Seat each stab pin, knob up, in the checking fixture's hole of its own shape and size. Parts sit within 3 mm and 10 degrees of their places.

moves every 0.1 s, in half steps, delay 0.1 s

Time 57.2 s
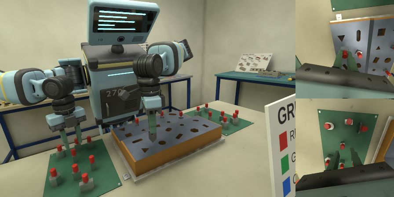C517 R423574371500600500569500572034e347513382 L494562365500600500485500599015e533500432

R494510499500494500500 L481510483500498500500
L493506493
R500502500
hold
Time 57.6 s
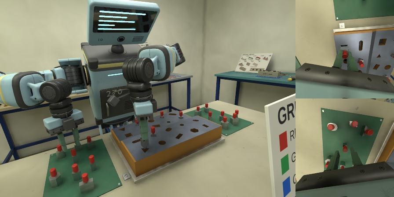C517 R421576371500600500566500575034e345515383 L489564360500600500483500599015e525503429

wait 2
L502500500
R502504500 L502504500
R502508500 L502508498
R500510500 L502512498
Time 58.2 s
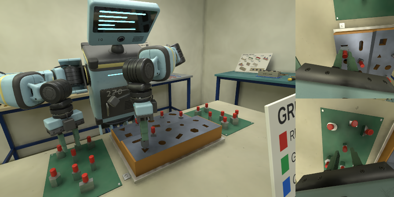C517 R421577371500600500566500575034e346515383 L489565360500600500483500599015e526503429

R500510500 L500512500
R500510500 L500510500
R500510500 L500510500
R500510500 L500512500
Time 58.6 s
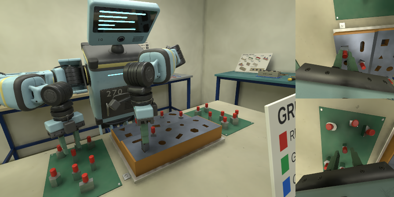C517 R421579371500600500566500575034e346515382 L489567360500600500483500599015e526505428

R500510500 L500512500
R500510500 L500512500
R500510500e500496500 L500510500
R500508500 L500510500
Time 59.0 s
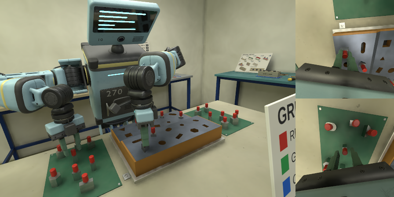C517 R421582371500600500566500575034e346516382 L489570360500600500483500599015e526506428

R500508500 L500510500
R500512502 L500514500
R500508500 L500508500
R500504500
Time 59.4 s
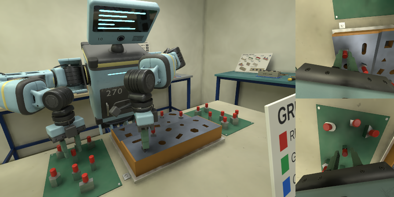C517 R421583371500600500566500575034e346516382 L489572360500600500483500599015e526507428

hold
hold
L500500500
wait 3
R500500500500500500477 L500500500500500500519
hold
